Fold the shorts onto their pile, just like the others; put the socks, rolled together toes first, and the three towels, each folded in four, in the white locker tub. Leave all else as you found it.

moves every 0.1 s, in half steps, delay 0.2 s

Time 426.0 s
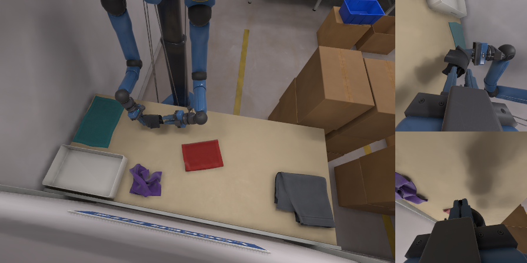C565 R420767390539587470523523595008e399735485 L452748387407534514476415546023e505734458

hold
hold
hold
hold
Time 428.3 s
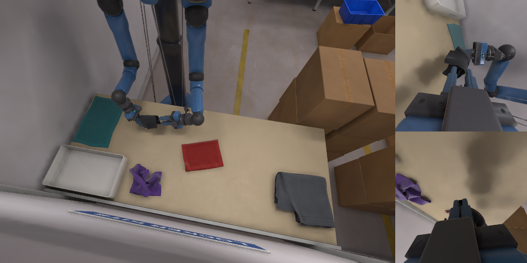C565 R413767387538587470523523595008e392735483 L445748384407533514476415547023e498734456

B527455500
B522462501
B516473501
B508486500
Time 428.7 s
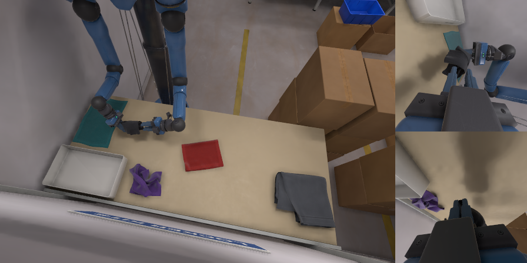C565 R388768378539587470523522595008e369735474 L419748375407534514475415546023e476734448

hold
hold
hold
hold
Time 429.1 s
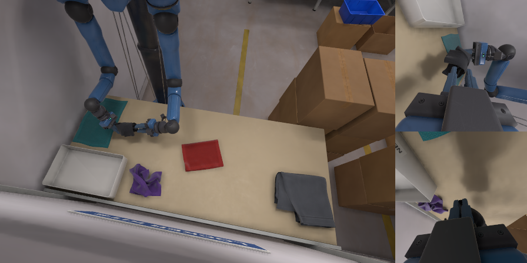C565 R382767376539587470523522595008e361735471 L414748373407534514475415546023e467734445

hold
L493500498
hold
hold
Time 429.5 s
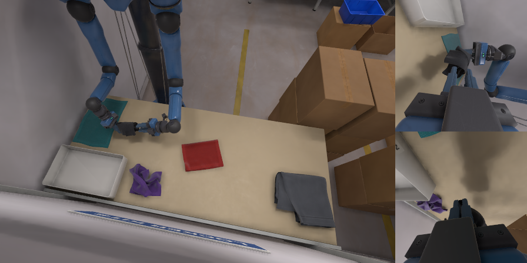C565 R383767376539587470523523595008e361735472 L415748373407534514476415546023e468734445

hold
hold
hold
hold
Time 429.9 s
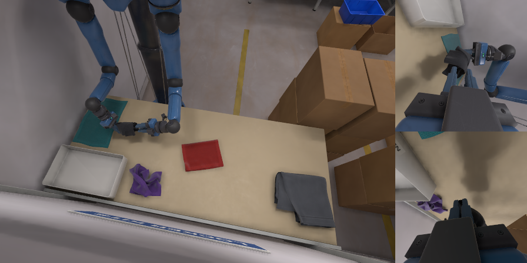C565 R383767376539587470523523595008e361735472 L414748373407534514476415546023e467734445

hold
hold
hold
hold
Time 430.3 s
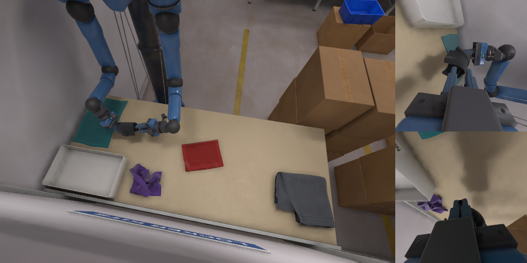C565 R383767376539587470523523595008e361735472 L414748373407534514476415546023e467734445

hold
hold
R497498500
R485492497500508500500 L502502503495504494500
R472486494503514500500 L505504506490508490503
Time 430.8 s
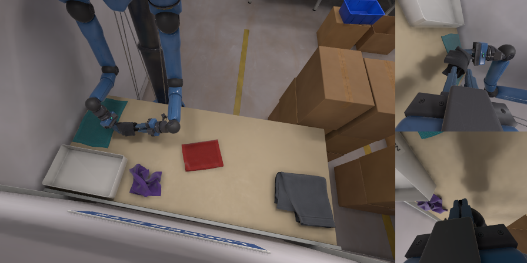C565 R383767376539587470523523595008e361735472 L414748373407534514476415546023e467734445

R465482491503518500500 L503504508486510488500
R463480488503520500500 L503506508486512485505
R461480490503520500500 L506506508486512485500
R460482488503522500500 L506508508483514485500
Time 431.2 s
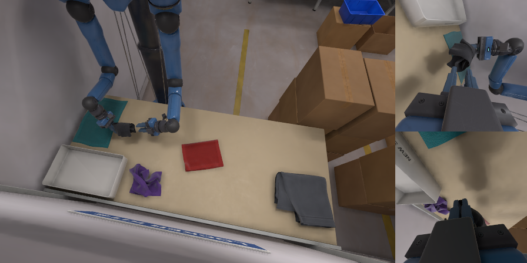C565 R378765375536588468531521593008e361734471 L415749374410541516473420553023e467734445

R458482485503522500500 L506508508482514484503
R455480485503524500500 L507506509484514482505
R455482485503524500500 L507506509484514482500
R454484483503526500500 L509508508481516482503
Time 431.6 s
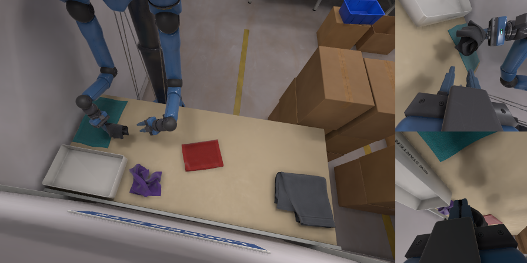C565 R369761372530588464546519587008e360734468 L416750376417553518470431566031e467733444

R451486480503526500500 L509508508480516480500
R451490480503526500500 L509508508480516480503
R450492478504528502500 L509508508480516480500
R450494478506528501500 L510508510481516479500
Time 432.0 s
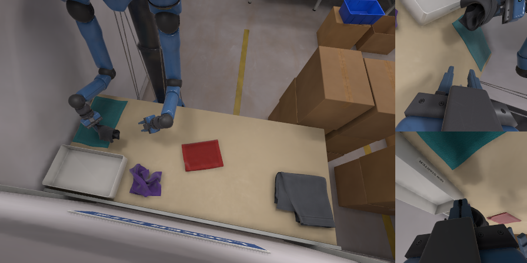C565 R358757368523589461562517577008e358733464 L418752378428567519469445578036e466733444

R452496477504528499500 L509508508481516479500
R452498474503530500500 L509508508480516480505
R451500473503530500500 L509508508477518480500
R452502474503528500500 L509508505478518479503
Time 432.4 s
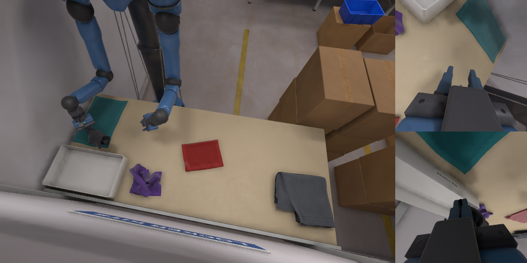C565 R347756363515591461577515562008e356732459 L420754380442580516473463589039e465734445

R452502474504528502500 L509508505480516480500
R453504473504528502500 L511506507480516480503
R454504470503528500500 L511504507481516479500
R455506469503526500500 L511504507481516479500
